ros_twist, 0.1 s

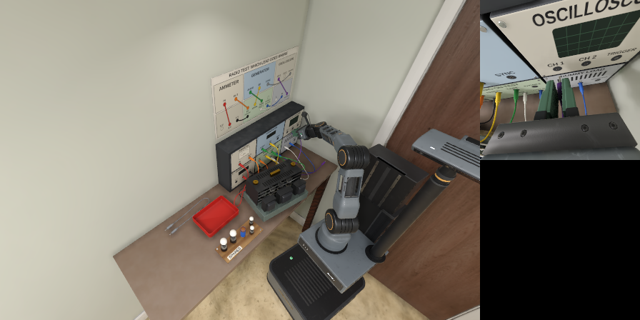R -119 -537 204, 15 -82 -55, -98 -19 2, 10. Base. Camera 773 255 1039, -39 -62 -68, -85 53 1

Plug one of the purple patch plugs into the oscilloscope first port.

twist: {linear: {x: 0.008, y: -0.012, z: -0.005}, angular: {x: 0.00, y: 0.00, z: 0.00}}
gripper: {position: 0.000}
cmd_vel: {linear: {x: 0.000, y: 0.000}, angular: {z: 0.00}}
